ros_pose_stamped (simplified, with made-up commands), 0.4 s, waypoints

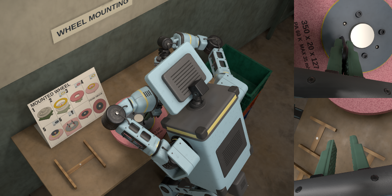R 423 -183 203, -36 41 -84, 88 46 -16, 24. L 348 83 166, 21 30 -93, 83 -56 1, 6. Base. Camera -183 931 1733, 31 -49 -81, -79 -61 6
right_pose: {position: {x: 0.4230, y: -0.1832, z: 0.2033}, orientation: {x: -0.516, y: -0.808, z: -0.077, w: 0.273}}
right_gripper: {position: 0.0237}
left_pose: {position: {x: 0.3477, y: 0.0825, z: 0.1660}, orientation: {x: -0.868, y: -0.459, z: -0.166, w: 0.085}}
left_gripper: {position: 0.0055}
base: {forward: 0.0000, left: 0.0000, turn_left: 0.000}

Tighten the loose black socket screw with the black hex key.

right_pose: {position: {x: 0.4231, y: -0.1833, z: 0.2034}, orientation: {x: -0.516, y: -0.808, z: -0.077, w: 0.273}}
left_pose: {position: {x: 0.3470, y: 0.0799, z: 0.1624}, orientation: {x: -0.866, y: -0.463, z: -0.165, w: 0.085}}
left_gripper: {position: 0.0000}
base: {forward: -0.0001, left: 0.0000, turn_left: 0.000}
